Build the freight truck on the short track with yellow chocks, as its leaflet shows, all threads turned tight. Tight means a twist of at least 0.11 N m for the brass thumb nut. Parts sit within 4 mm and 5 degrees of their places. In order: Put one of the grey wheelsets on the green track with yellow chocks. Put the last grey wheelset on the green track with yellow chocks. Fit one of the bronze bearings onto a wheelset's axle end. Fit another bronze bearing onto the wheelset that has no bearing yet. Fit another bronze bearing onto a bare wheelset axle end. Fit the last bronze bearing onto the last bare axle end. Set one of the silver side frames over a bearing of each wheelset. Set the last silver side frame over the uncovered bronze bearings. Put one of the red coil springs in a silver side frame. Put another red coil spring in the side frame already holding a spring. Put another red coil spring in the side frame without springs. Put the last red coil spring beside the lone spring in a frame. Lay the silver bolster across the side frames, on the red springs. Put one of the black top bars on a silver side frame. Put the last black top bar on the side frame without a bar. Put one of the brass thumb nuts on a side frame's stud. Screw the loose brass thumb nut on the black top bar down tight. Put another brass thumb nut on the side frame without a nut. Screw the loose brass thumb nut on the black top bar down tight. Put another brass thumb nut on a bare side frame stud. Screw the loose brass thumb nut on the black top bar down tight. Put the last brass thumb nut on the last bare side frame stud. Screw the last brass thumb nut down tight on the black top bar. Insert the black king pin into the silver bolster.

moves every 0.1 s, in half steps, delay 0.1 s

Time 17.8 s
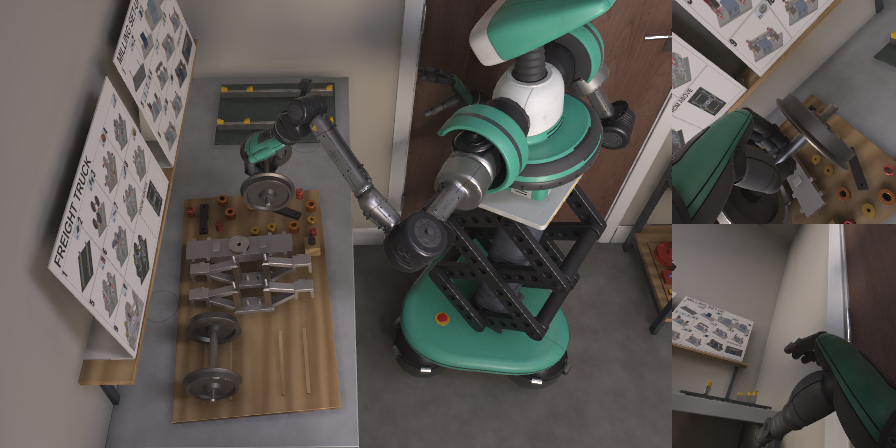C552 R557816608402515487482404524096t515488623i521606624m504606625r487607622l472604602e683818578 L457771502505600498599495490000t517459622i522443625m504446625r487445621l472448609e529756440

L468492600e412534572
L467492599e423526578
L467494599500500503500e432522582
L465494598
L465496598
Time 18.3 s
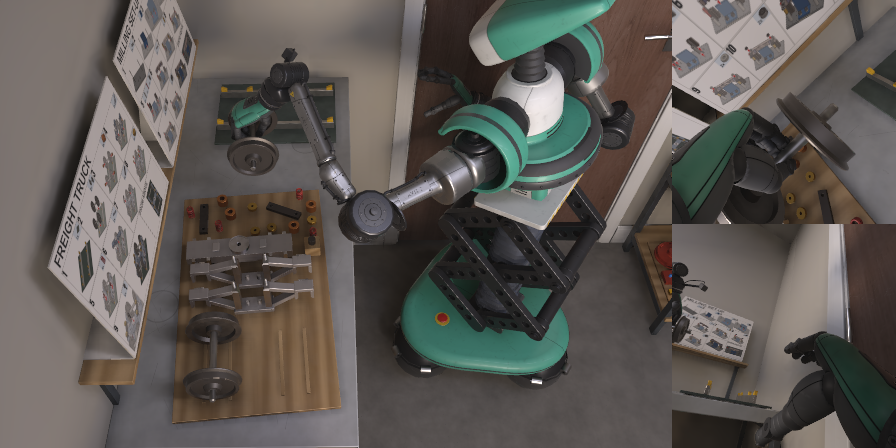C552 R557816609402515487482405524096t515488623i521606624m504606625r487607622l472604602e683818578 L448773526505600497599495489000t517459622i522443625m504446625r487445621l472448609e512762457

L465496598499498504500
L465498598
L465498598502500504500
L468498597502502504500
L471498597501502506500
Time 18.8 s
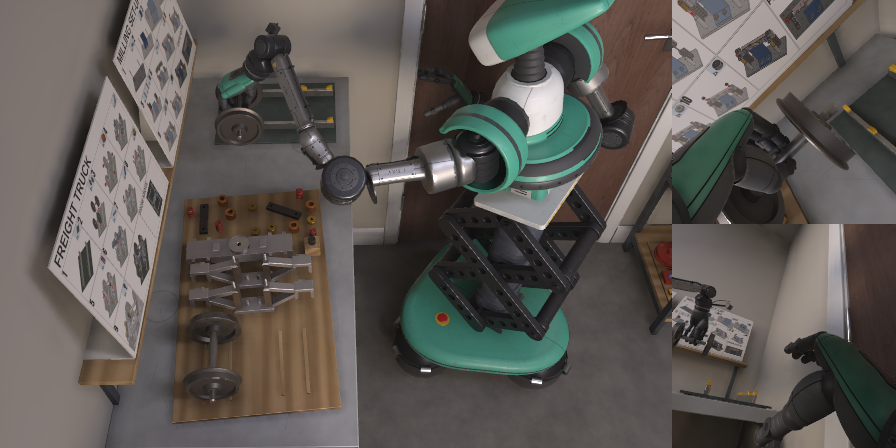C552 R557816609402515487482405524096t515488623i521606624m504606625r487607622l472604602e684818578 L437777556504600498599496490000t517459622i522443625m504446625r487445621l472448609e499764489

L472500598501504506500e495484587
L476502600e502484587
L478504600502506504500e509486592
L481508599502508504500e517486593
L482506595504508505500e525478593
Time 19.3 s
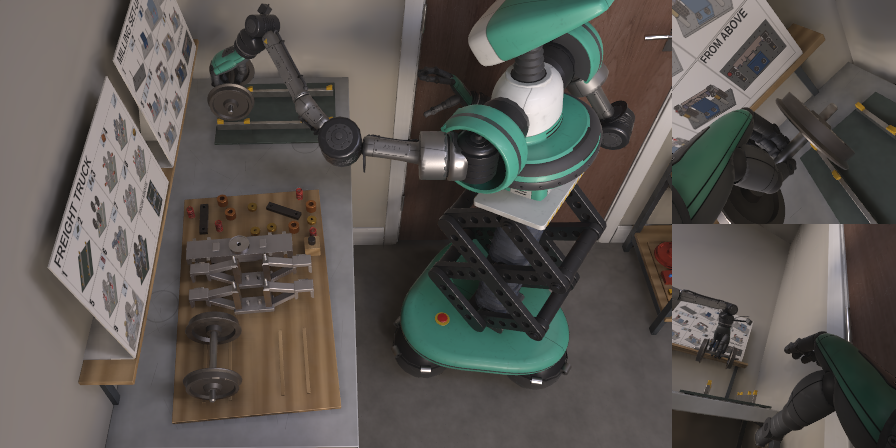C552 R557816609402515487482405524096t515488623i521606624m504606625r487607622l472604602e684818578 L430782581503600498599497486000t517459622i522442625m504446625r487445621l472448609e499762510

L487512581504506505500e528480586
L488518565502504504500e531486574
L492524543501504506500e524496549
L495528524e514506525
L499518509e507510505
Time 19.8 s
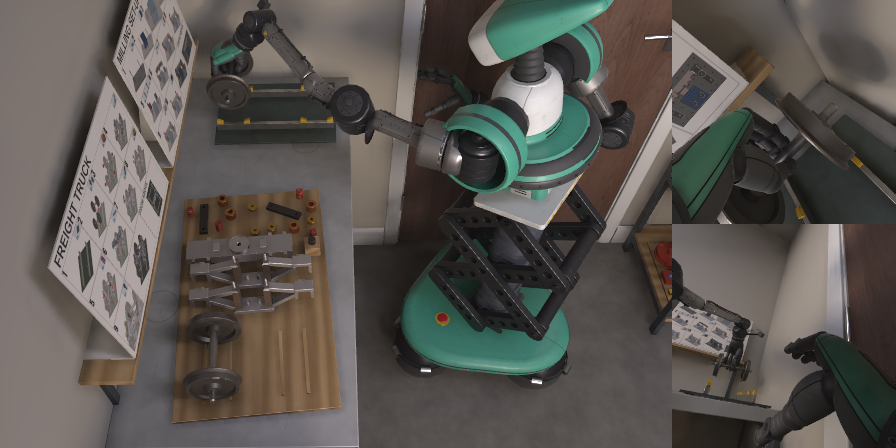C552 R557816609402515486482405524096t515488623i521606624m504606625r487607622l472604602e684818578 L426792600501600500598499482000t517459622i522442625m505446625r487445621l472448609e507759533

L503516500e501514496
Le499504494
L504486498
hold
L506484499
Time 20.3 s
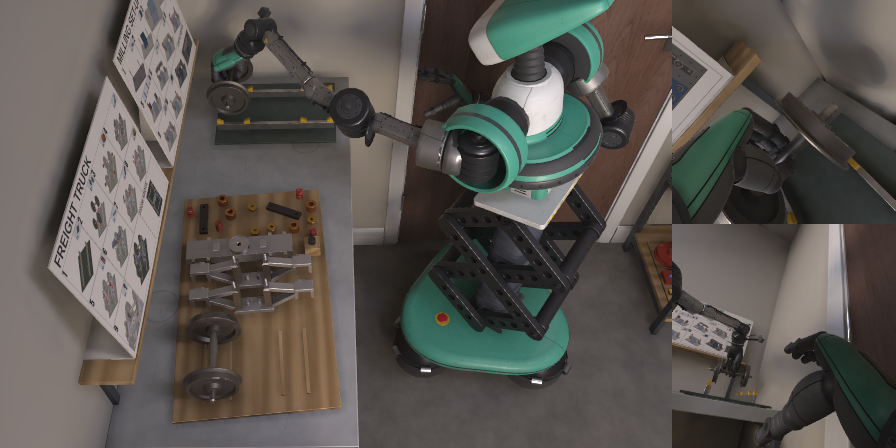C552 R557816609402515486482405524096t515488623i521606624m504606625r487607622l472604602e683818578 L425797600500600500598500482000t517459622i522443625m505446625r487445621l472448609e506762532

hold
hold
L504490498497500500500
L507496497494500501500
L508500496494500501500
L506500495494498501500
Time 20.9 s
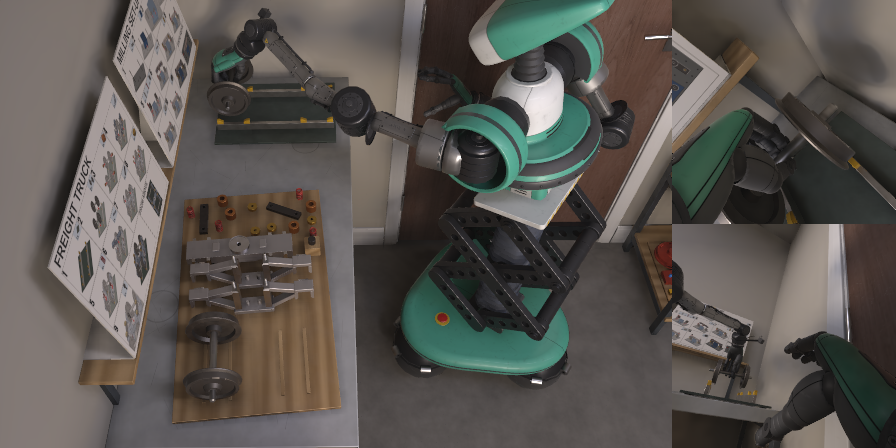C552 R557816609402515486482405524096t515488623i521606624m504606625r487607622l472604602e683818578 L425798600501600498598499482000t517459622i522442625m505446625r487445621l472448609e507762533

L505500496494498501500
L507496497494500501500
L507492497
hold
hold
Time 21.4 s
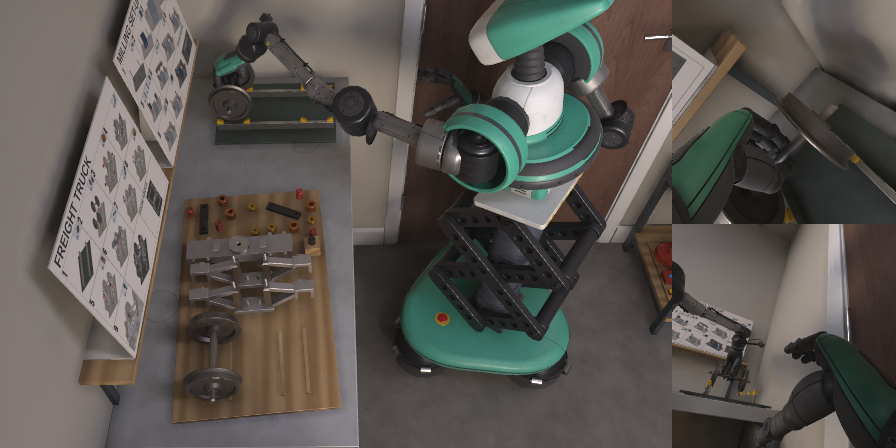C552 R557816609402515486482405524096t515488623i521606624m504606625r487607622l472604602e683818578 L426802599501600494598498482000t517459622i522442625m505446625r487445621l472448609e508763535

hold
hold
hold
L508482499
hold
L507484497
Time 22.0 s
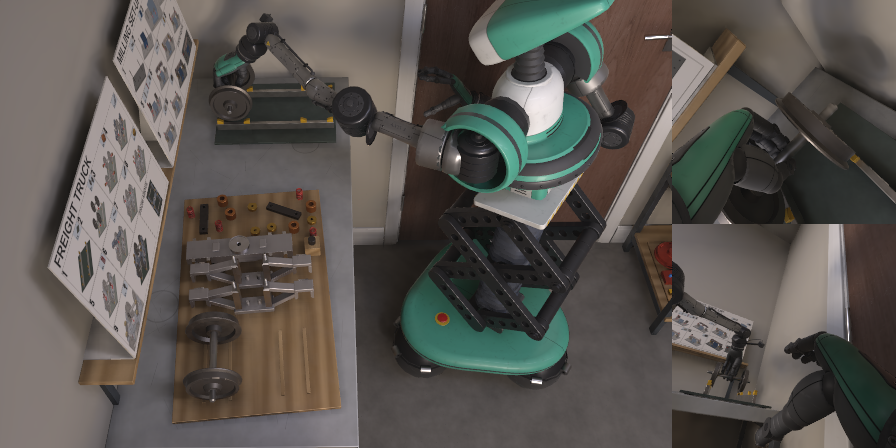C552 R557816609402515486482405524096t515488623i521606624m504606625r487607622l472604602e683818578 L426801599501600494598498482000t517459622i522442625m505446625r487445621l472448609e507763534

hold
hold
L504490498
L503494500
L503498500
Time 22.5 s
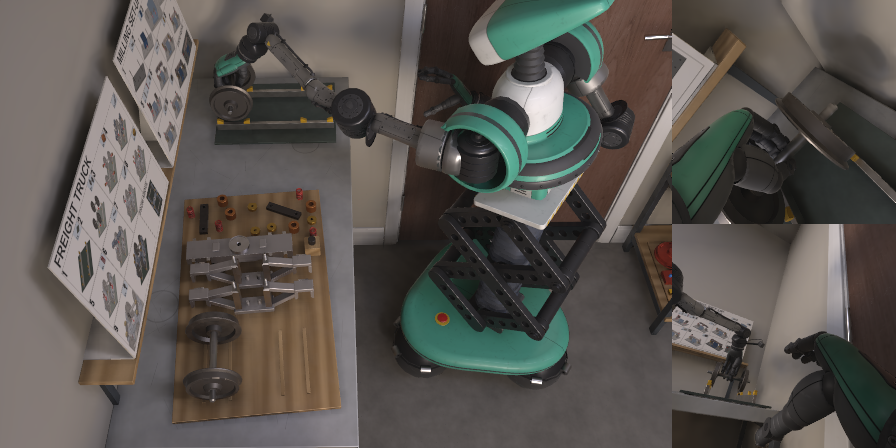C552 R557816609402515486482405524096t515488623i521606624m504606625r487607622l472604602e683818578 L426802599501600494598498482000t517459622i522442625m505446625r487445621l472448609e507764534

L504496501499498502500
L504498501
L504496501
L504498498
L504496498
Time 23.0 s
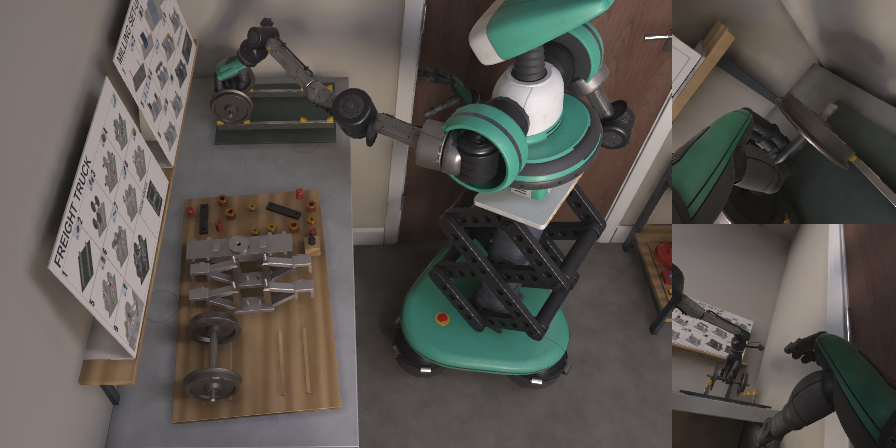C552 R557816609402515486482405524096t515488623i521606624m504606625r487607622l472604602e683818578 L426805599500600494599499483000t517459622i522443625m505446625r487445622l472448609e508765535

L504496498
hold
Lt502472486
hold
L501496498
L501498498
L501502498
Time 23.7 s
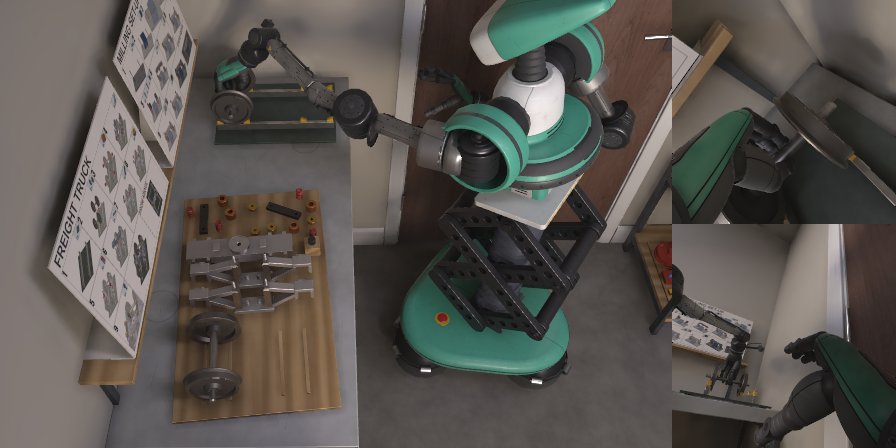C552 R558816609402515486482405524096t515488623i521606624m504606625r487607622l472604602e683818578 L426806599500600493599499483000t518458622i522443625m505447624r487445621l472448609e508765535

hold
hold
L500488500500500500500
hold
Lm500505498l502502499
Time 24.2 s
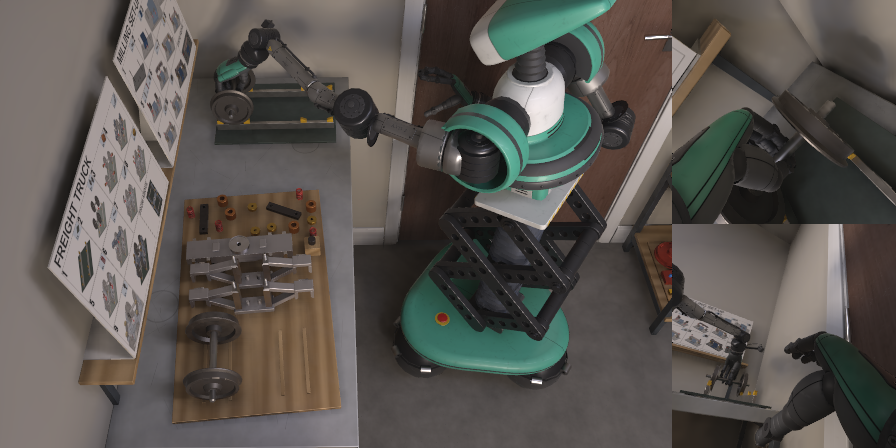C552 R557816609402515486482405524096t515488623i521606624m504606625r487607622l472604602e683818578 L426806599500600493598498483000t518457622i522444625m505448624r487446621l472447609e508765535

hold
hold
L503486500500500500500
hold
hold
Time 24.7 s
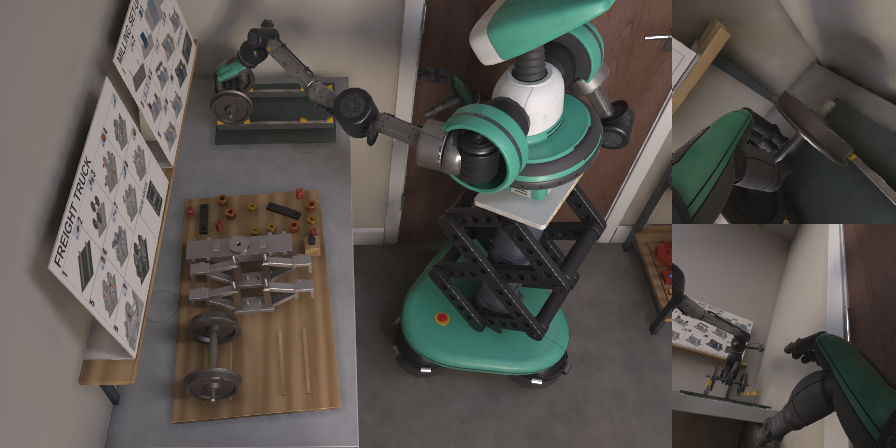C552 R557816609402515486482405524096t515488623i521606624m504606625r487607622l472604602e683818578 L426806599501600492598498482000t518457622i522444625m504448624r487446621l473447608e508765535

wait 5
L504496498500500500500t500477489i498514494m500504498l501501500
Lt500490496i499506498m500502499r500501500
Lt500501500i501500500m500499500r500499500l500499500
Lt500501500i501499500m500499500r500499500
Lt500501500i501499500m500498500r500498500l500498500
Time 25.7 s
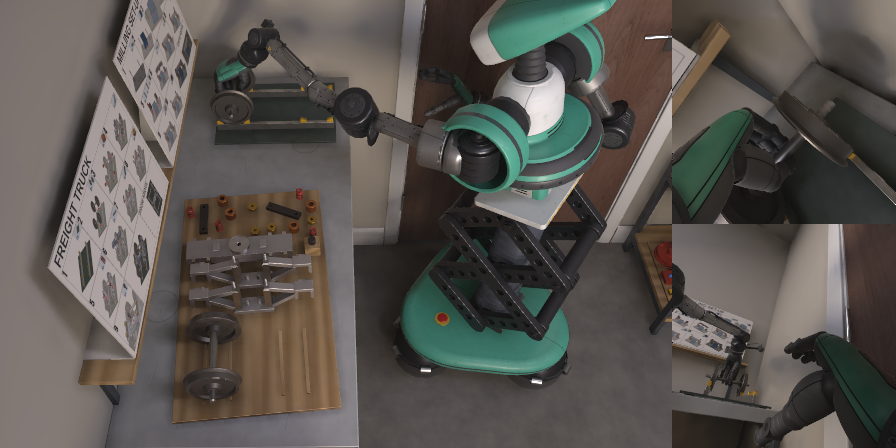C552 R558816609402515486482405524096t515488623i521606624m504606625r487607622l472604602e683818578 L426806599501600493598498482000t518459623i522442625m504447625r487445621l472447609e508765535

Lt500501500i500499500m500498500r500498500l500497500
Lt500504500i500496500m500495500r500495500l500495500
Lt498514501i500489500m500486501r500491500l500488500
Lt497518501i500483499m500479500r500485500l500487501
L500500500i499489500m500486500r500490500l500487501
Lt498507501i499497500m500495500r500493500l500490500
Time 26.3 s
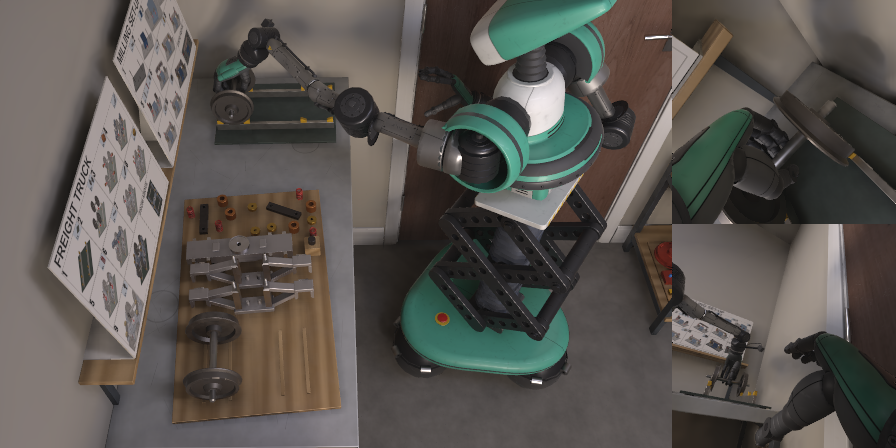C552 R558816609402515486483404524096t515488623i521606624m504606625r487607622l472604602e683818578 L426806599501600493598498482031t516474624i522428625m504429625r487431621l472433609e508765536

Lm500501500
hold
L500484500502498501500
L500464503
L502436501
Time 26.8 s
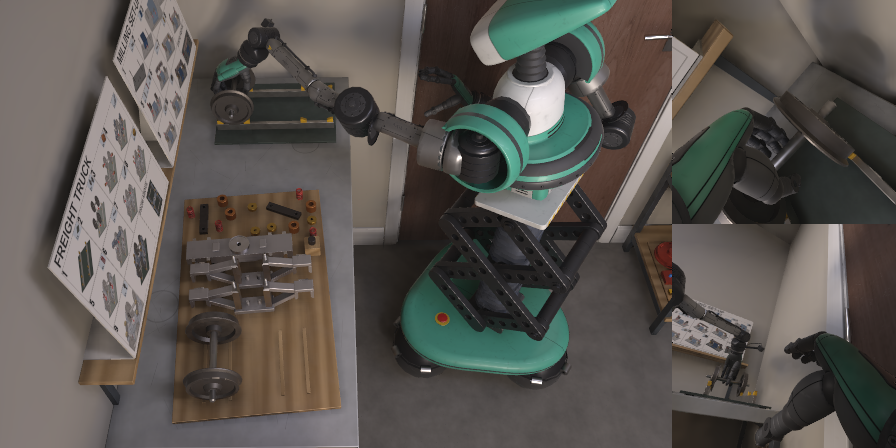C552 R558816609402515486482404524096t515488623i521606624m504606625r487607622l472604602e683818578 L426804599500600493599499483036t515478624i521428625m504428625r487427621l472425609e509763536

L503414500
L504418481
L504438456500500503500
L503456433
L504470415499500502500
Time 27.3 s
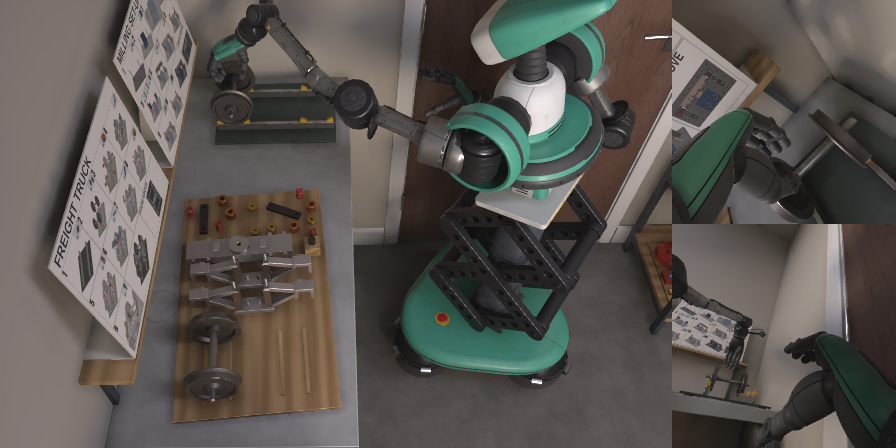C552 R558816609402514486483404524096t515488623i521606624m504606625r487607622l472604602e683818578 L427785593499600494599500483036t515478625i521428625m504428625r487427621l472425609e504759526

L509482401498498503500e469524388
L509488394
L509494391499498502500
L507500393500496500500
L505504393500496497500
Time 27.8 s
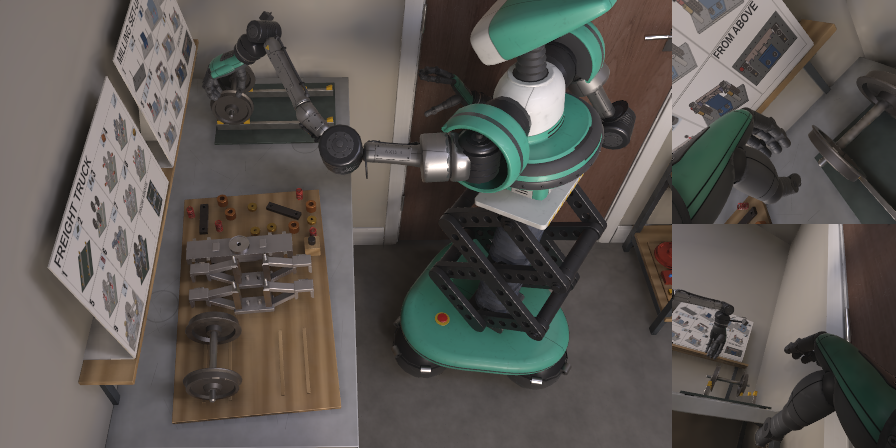C552 R558816609402515486483404524096t515488623i521606624m504606625r487607622l472604602e683818578 L429781566495600493599503485036t515478625i521428625m504428625r487427621l472425609e499766497

L505504393
L505504393498496499500
L505504393498496499500
L505504393500496497500e528496415
L503502392500496497500e532488417
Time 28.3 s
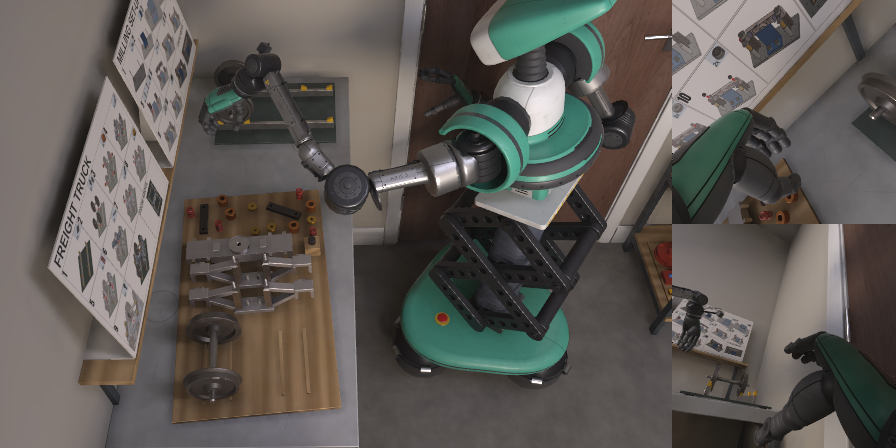C552 R558816609402515486483404524096t515488623i521606624m504606625r487607622l472604602e683818578 L429782537497600492599502488036t515478625i521428625m504428625r487427621l472425609e504767473

L505504393500496497500
L503504395500496500500
L503500395500496500500
L505500393501496498500
L503502395501496498500
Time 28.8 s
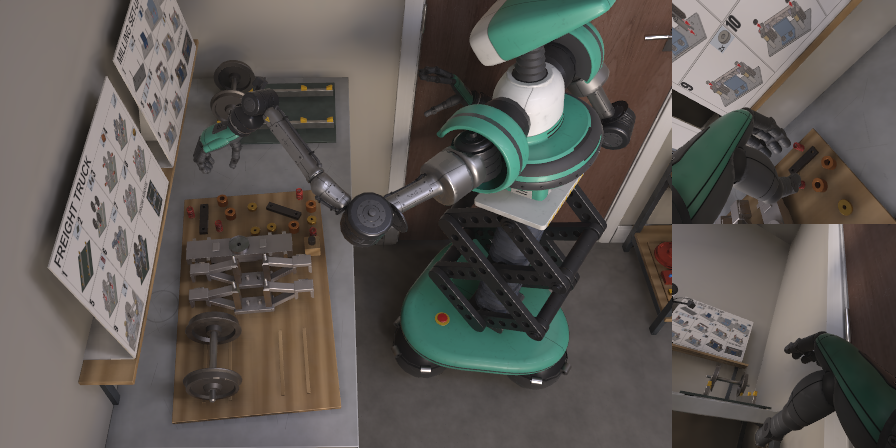C552 R558816609402515486483404524096t515488623i521606624m504606625r487607622l472604602e684818578 L430783508498600493600502492036t515478625i521428625m504428625r487427621l472425609e516763452

L503502395502496501500
L502500394502496501500
L502498394502496501500
L502500394504496501500
L502500394504496501500
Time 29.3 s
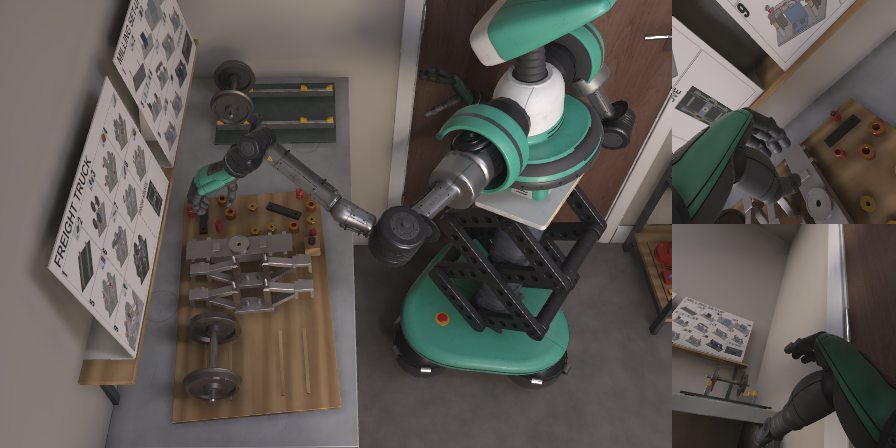C552 R558816609402515486483404524096t515488623i521606624m504606625r487607622l472604602e684818578 L431783482497600494600502495036t515478625i521428625m504428625r487427621l472425609e527757441

L503500395503496502500
L503500395502496501500
L502500394502496501500
L502500394504496501500
L505502393
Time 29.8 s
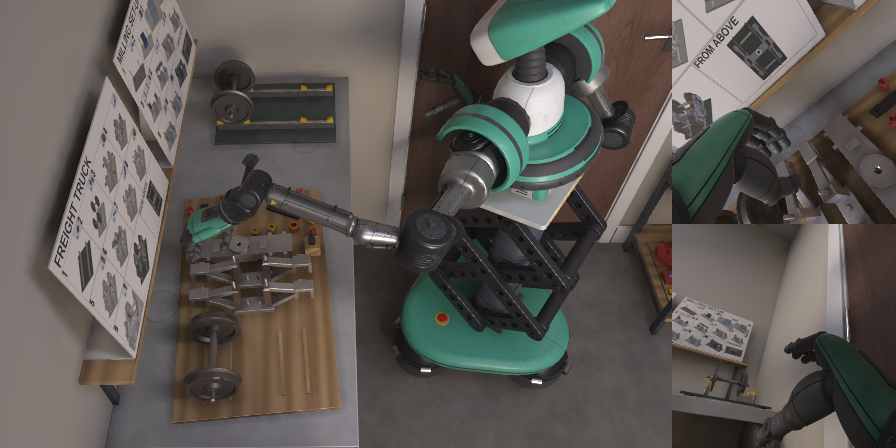C552 R558816609402514486483404524096t515488623i521606624m504606625r487607622l472604602e684818578 L431784450496600498600504500036t515478625i521428625m504428625r487427621l472425609e539751435

L506504394503498500500
L509506394501498498500
L512506396501498498500
L512508400500498497500
L511508412500500497500
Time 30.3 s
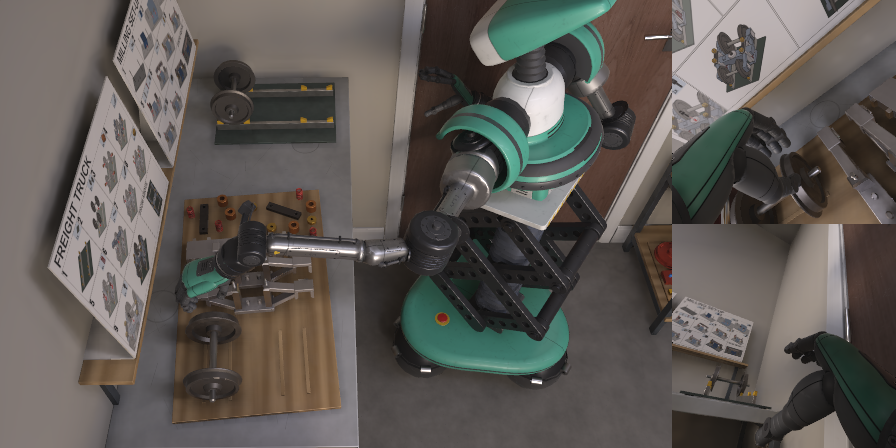C552 R558816609402515486483404524096t515488623i521606624m504606625r487607622l472604602e684818578 L433785421498600501600502501036t515478625i521428625m504428625r487427621l472425609e539753435

L509508428500500497500
L509506450500500497500
L505504469500500497500
L503502485
hold
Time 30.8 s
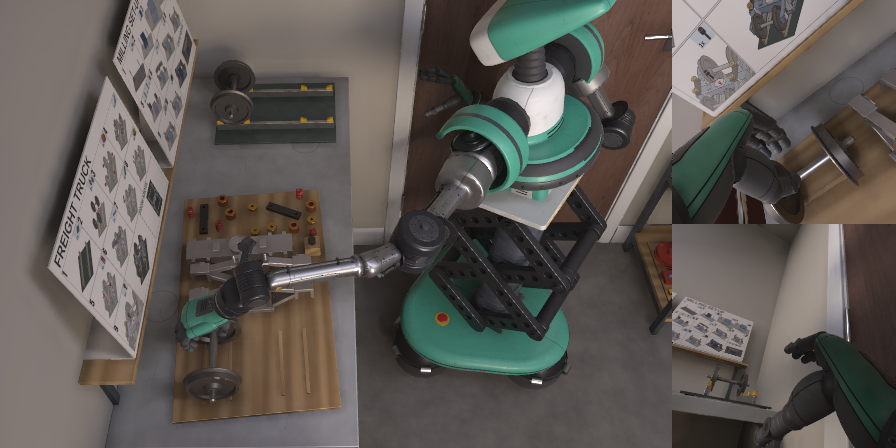C552 R558816609402515486483404524096t515488623i521606624m504606625r487607622l472604602e684818578 L435787406500600501600500501036t515478625i521428625m504428625r487427621l472425609e534755437

L500498500
hold
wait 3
L500500500
L497504500
hold
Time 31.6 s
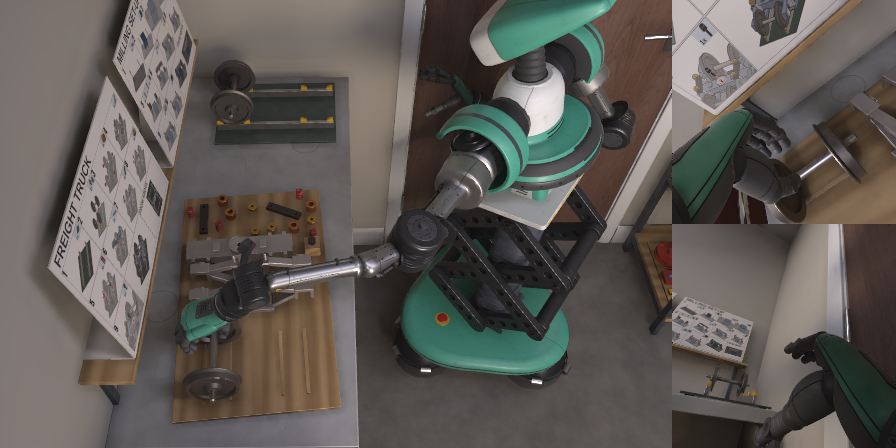C552 R558816609402515486483404524096t515488623i521606624m504606625r487607622l472604602e684818578 L435787405500600501600500501036t515478625i521428625m504428625r487427621l472425609e533755437

L497502500
hold
hold
L500520500
L500544500
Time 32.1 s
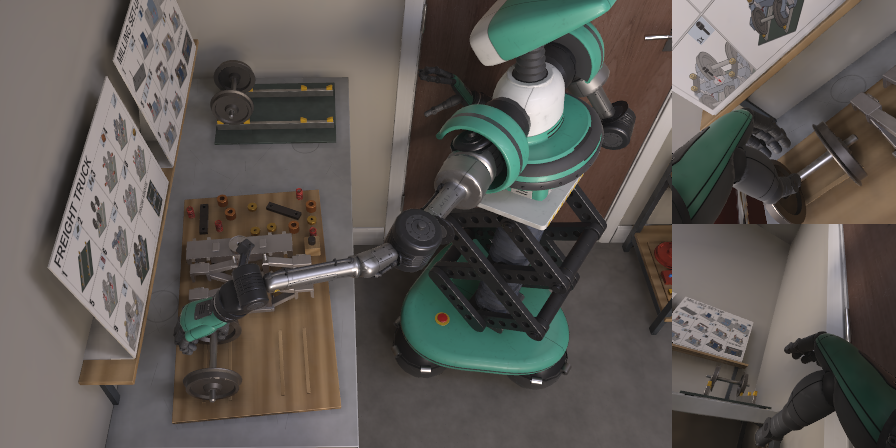C552 R558816609402515486483404524096t515488623i521606624m504606625r487607622l472604602e684818578 L434788405500600501600500501036t515478625i521428625m504428625r487427621l472425609e533755437

L500562500
L501568498
L501560498
L500546500
L500532500
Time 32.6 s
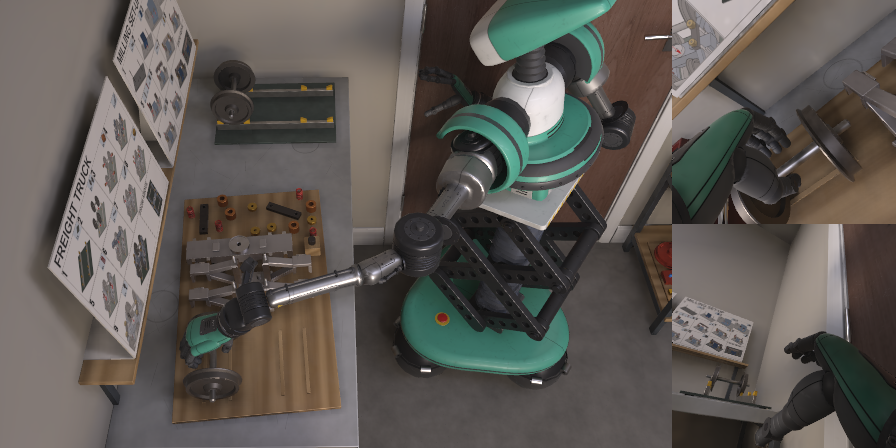C552 R558816609402515486483404524096t515488623i521606624m504606625r487607622l472604602e684818578 L434803405500600501600500501036t515478625i521428625m504428625r487427621l472425609e535756436

L500524500
hold
L500504500
hold
hold
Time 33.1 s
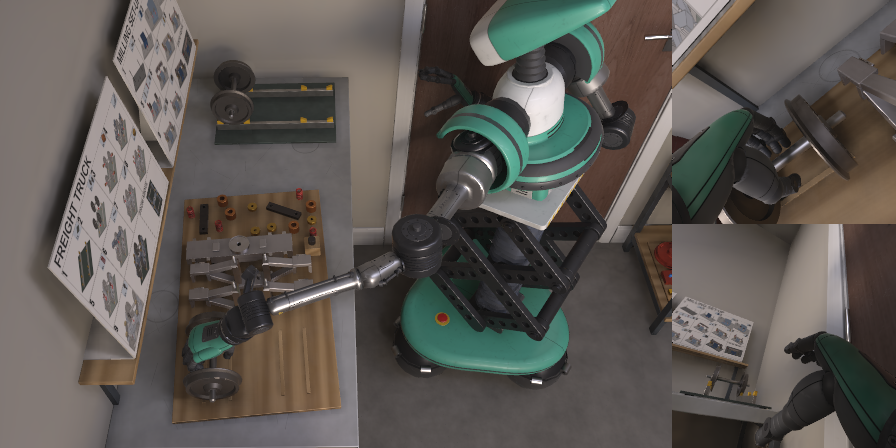C552 R558816609402515486483404524096t515488623i521606624m504606625r487607622l472604602e684818578 L434809405500600501600500501036t515478625i521428625m504428625r487427621l472425609e535757436

Lt500496500i500502500m500503500r500503500l500503500
Lt500494500i500504500m500505500r500505500l500506500
Li500504500m500505500
L502498501t500495500i500504500m500505500r500505500l500505500
Lt500496500i500504500m500505500r500505500l500505500
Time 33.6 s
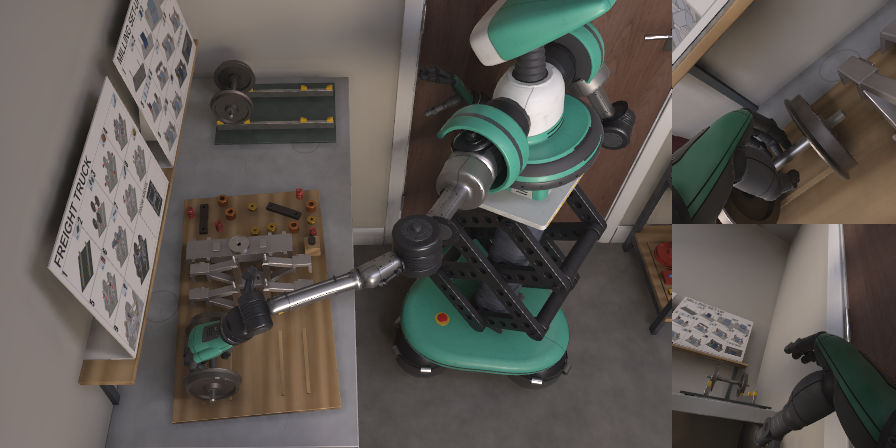C552 R558816609402515486483404524096t515488623i521606624m504606625r487607622l472604602e684818578 L434809405500600501600500501026t515473625i521431625m504433625r487432621l472430609e535757436

Lt500496500i500504500m500505500r500505500l501505500
Lt500496500i500504500m500505500r500505500l501505500
Lt500495500i500504500m500505500r500505500l500505500
Lt500495500i500504500m500505500r500505500l500505500
Lt500495500i500505500m500505500r500505500l500505500
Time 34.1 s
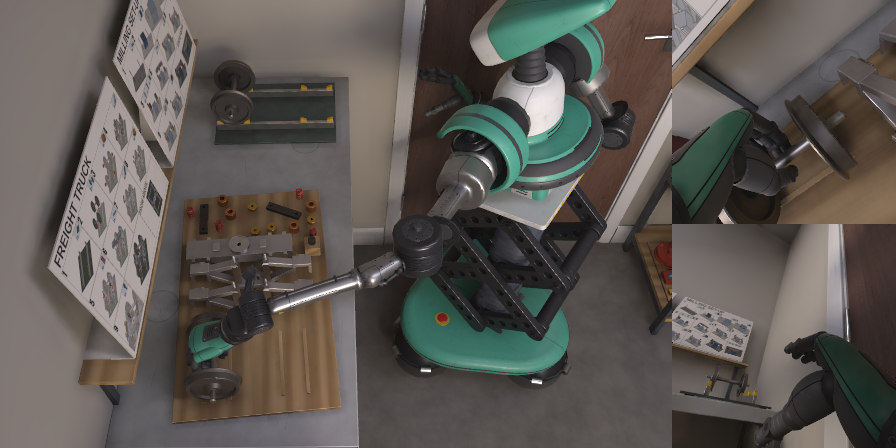C552 R558816609402515486483404524096t515488623i521606624m504606625r487607622l472604602e684818578 L435809405500600501600500501011t515465625i521438625m504441625r487440622l472439609e535757436

Lt500495500i500505500m500505500r500503500l500505500
Lt500499500i500505500m500500499r501500500l500505500
Lt500492498i500503499m500502499r501502499l500503500
Lt502479491i499509496m500506497r501504499
Lt504467484i499516493m500510496r500505498l501502500
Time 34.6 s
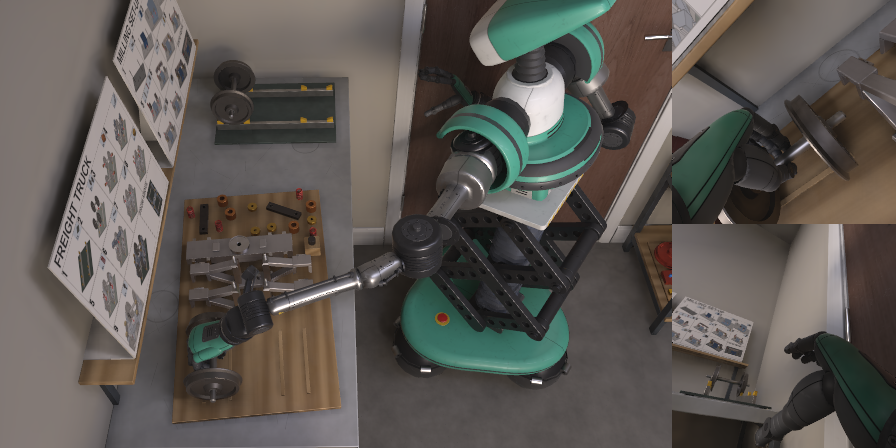C552 R558816609402515486483404524096t515488623i521606624m504606625r487607622l472604602e684818578 L434809405500600501600500501006t515463625i521441626m504442626r488442622l472445609e535757436

Lt504466482i499517492m501511495r500505498l501502499
Li499518492r501506498l501503499
L500494500
hold
hold
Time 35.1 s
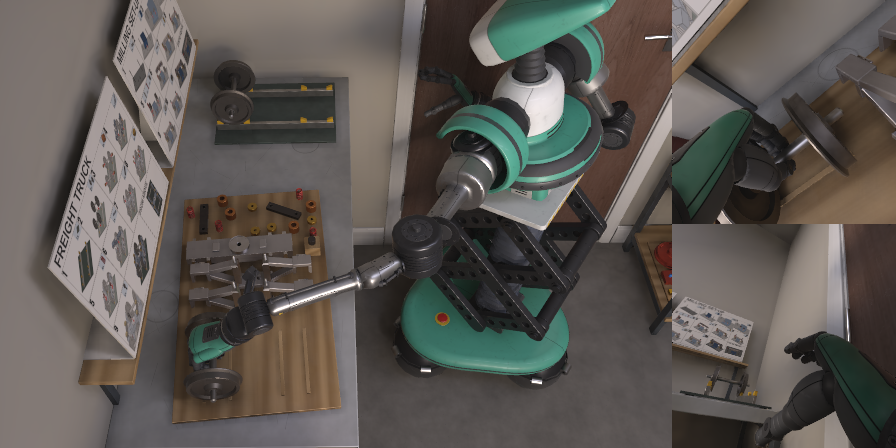C552 R558816609402515486482404524096t515488623i521606624m504606625r487607622l472604602e684818578 L434810405500600500600500501000t516459623i519443624m505446625r488444622l472445609e535757436

hold
L502492501500498500500
L502490501
L500472503
L501450506
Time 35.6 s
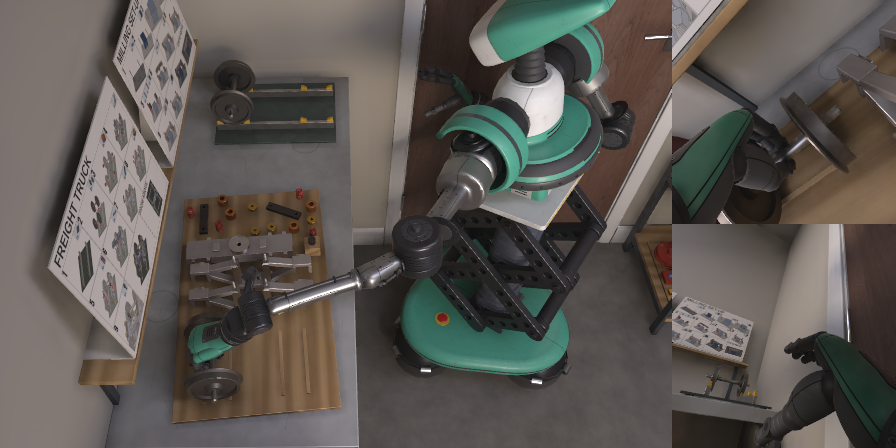C552 R557816608402515486482404524096t515488623i521606624m504606625r487607622l472604602e684818578 L434809405501600500600499501000t516459623i519442625m505446625r488444622l472446609e536757436

L505432511
L509412519499502502500
L511406537499504502500
L512408552500504500500
L513410568500506500500e520490492
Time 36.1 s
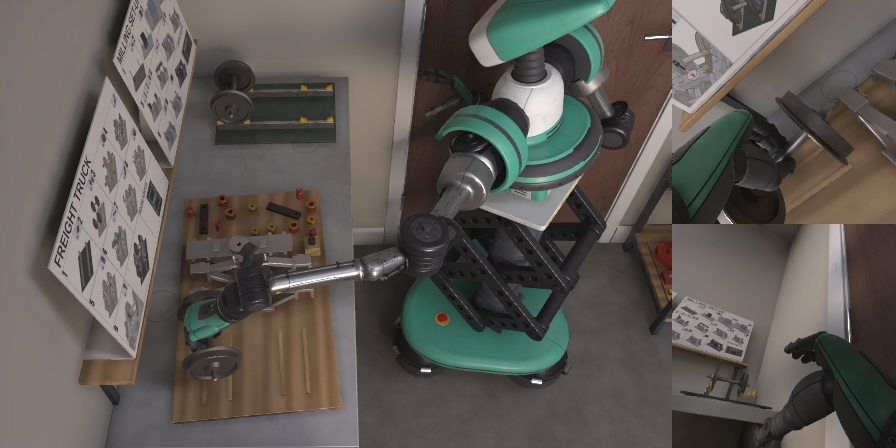C552 R557815608402515486482404524096t515488623i521606624m504606625r487607622l472604602e684818578 L435793411501600500600499500000t517458623i519441625m505446625r488445622l473447609e537754435

L515410576500508500500
L518416586500508500500
L520428593500508497500
L523440599501508498500
L524452605500506500500
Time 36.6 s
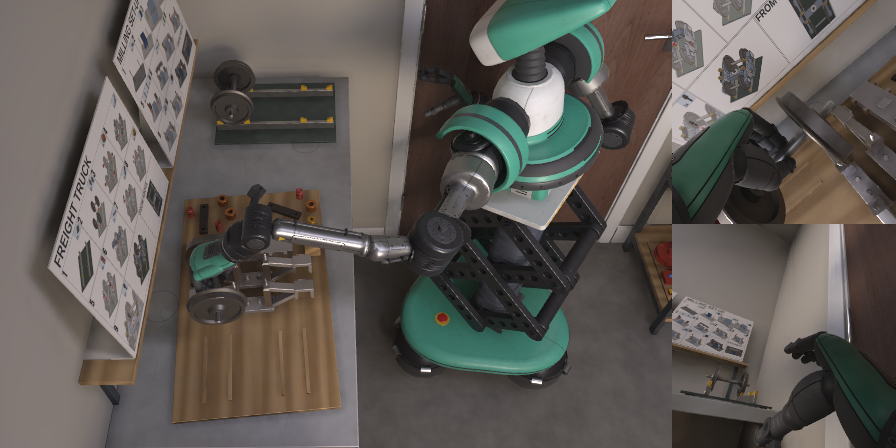C552 R557816608402515487482404524096t515488623i521606624m504606625r487607622l472604602e683818578 L439775432503600500600497493000t517458623i519441625m505446625r488445622l473447609e542751433

L525468606500506500500
L524478608500506500500
L526486609
L526488609500504500500
L526488609500506500500
